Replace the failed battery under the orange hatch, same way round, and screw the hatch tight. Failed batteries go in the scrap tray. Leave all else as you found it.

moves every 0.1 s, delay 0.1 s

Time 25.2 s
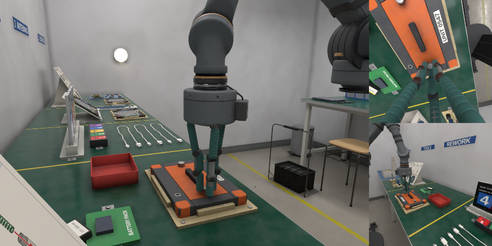C513 R512562372500600500575500566020e537435370

hold
R500499500500513500500
R499499500500535500500
R499500500500550500500e501501492
R500501500500555500500
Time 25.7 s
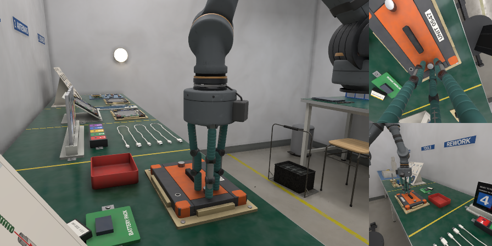C513 R511562373500600500593500536027e537435369

R501500500500555500500
R500500501500555500500
R500500501500555500500
R500500500500555500500
R500500499500556500500
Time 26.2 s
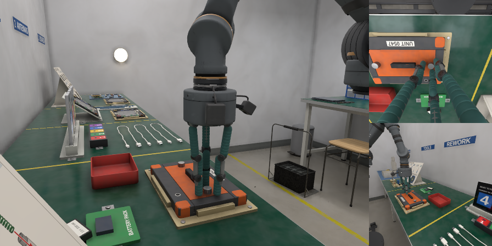C513 R511562373500600500578500437027e538435366

R500500500500555500500
R500500500500555500500
R500500500500556500500
R501500500500555500500
R500500500500555500500
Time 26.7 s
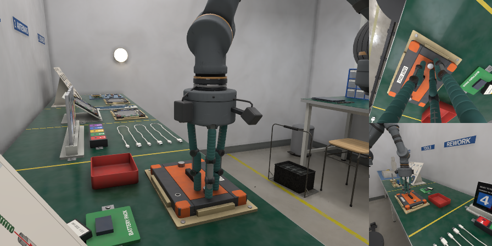C513 R512562372500600500484500401027e540436364

R500500500500555500500
R500500500500555500500
R500500500500554500500
R500500500500555500500
R500500500500556500500
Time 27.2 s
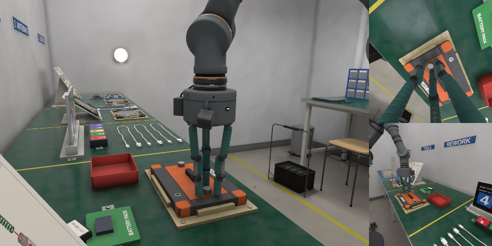C513 R512562372500600500407500464027e541438362

R500500500500555500500
R500500500501555500500
R500500500501555500500
R500500500500555500500
R500499500500555500500
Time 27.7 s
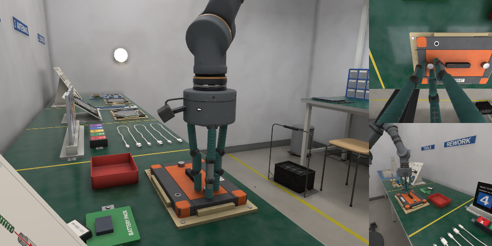C513 R512562372500600500422500563027e543439360

R500500500500542500500
R500500500500520500500
R500500500
hold
R500500500501500500479
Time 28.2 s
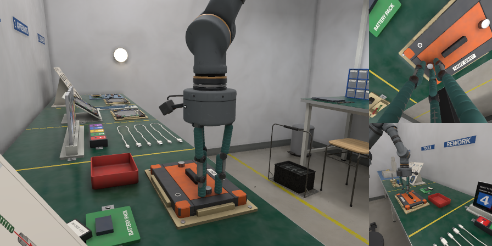C513 R512562373500600499462501592027e543440360

hold
hold
hold
hold
hold
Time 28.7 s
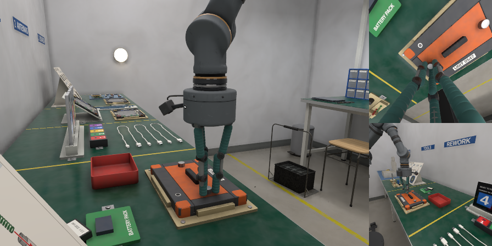C513 R512562372500600500462500592017e543440360

hold
hold
R500500500500487500500
R500500500500465500500
R500500500500450500500e499499501
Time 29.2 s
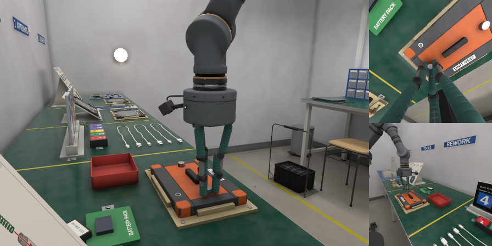C513 R512562372500600500448500585016e543439360

R500500500500445500500
R500500500500445500500
R500500500500445500500
R500500500500445500500
R500500500500444500500
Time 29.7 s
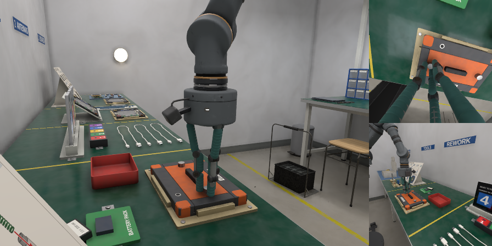C513 R512562372500600500400500500016e542438361

R500500500500445499500
R500500500500445499500
R500500500500445500500
R500500500500445500500
R500500500500445500500
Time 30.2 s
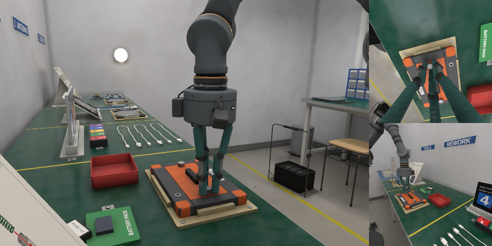C513 R512562372500600500450500413016e540436364

R500500500500445500500
R500500500500444500500
R500500500501444500500
R500500500501445500500
R499500500500445500500
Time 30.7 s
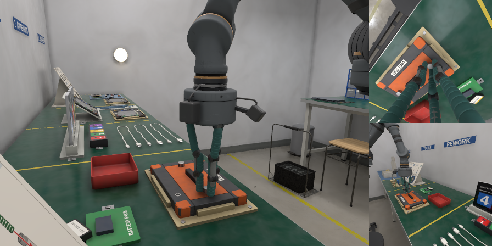C513 R512562372500600500551500414016e538435366

R499500501500445500500e500500501
R500500501500445500500
R500500500501445500500
R500501500500444500500
R500501500500445500500
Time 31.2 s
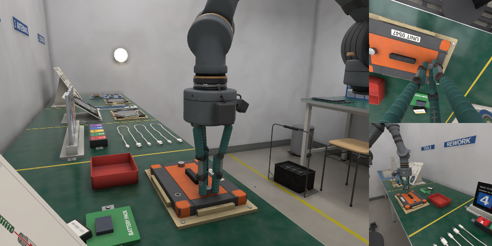C513 R512562373500600500600500501016e538435368

R500501500501445500500
R500501500501457500511
R500501500500480500500
R500501500500495500500
hold
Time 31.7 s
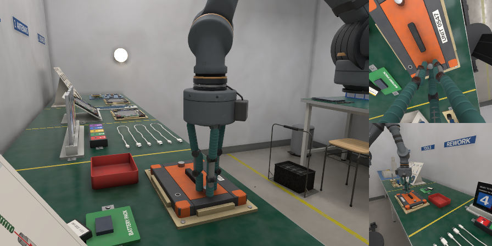C513 R512562373500600500576500565025e537435370

hold
hold
R500499500500513500500
R500499500500535500500
R499500500500550500500
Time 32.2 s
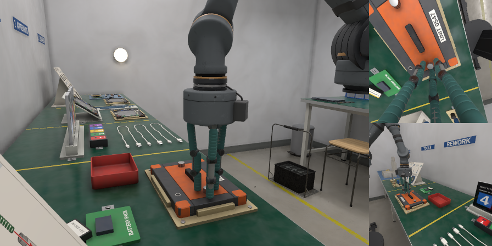C513 R512562373500600500589500545027e538435369

R500501500500555500500
R500500500500556500500
R500500500500555500500
R500500500500555500500
R500500500500555500500
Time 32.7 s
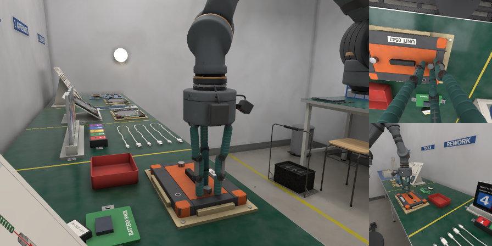C513 R511562373500600500584500445027e538435367

R500500500500555500500
R500500500500555500500
R500500500500555500500
R500500500500555500500
R501500500500555500500
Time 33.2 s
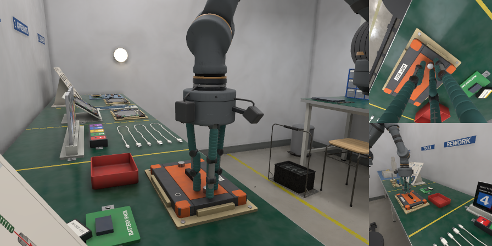C513 R511562372500600500495500400027e539436365

R500500500500555500500
R500500500500555500500
R500500500500555500500
R500500500501555500500e505504492
R500500500501555500500
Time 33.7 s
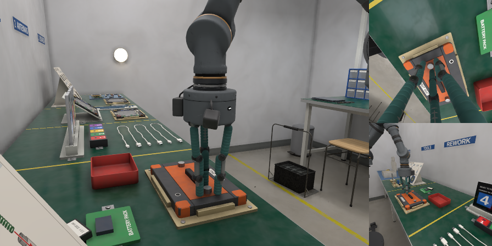C513 R511562373500600500411500454027e541438362

R500500500500556500500
R500500500500556501500
R500500501500555500500
R500500500500555500500
R500500500500555500500
